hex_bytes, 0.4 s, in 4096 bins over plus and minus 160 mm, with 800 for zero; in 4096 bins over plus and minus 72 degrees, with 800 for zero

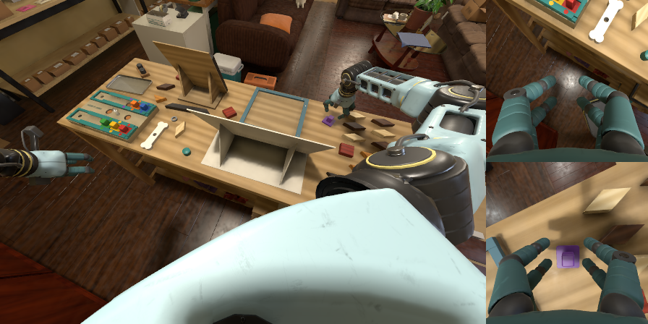R 432 543 572, 24 94 25, 72 0 -70, 48, tips 19 -32 131, 19 32 131, -19 32 131, -19 -32 131. L -495 439 226, -7 90 42, 99 0 17, 32, tips 19 24 131, 19 -23 131, -19 -24 131, -19 24 131. Base. Camera 604, 0 88 48, 100 0 0

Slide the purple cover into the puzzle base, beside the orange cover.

78B8159108047FF7F3CCC8008A67F98007587FD80074F8018008A77FC800800800800800800B66800800800800800800800800800800800800800800800
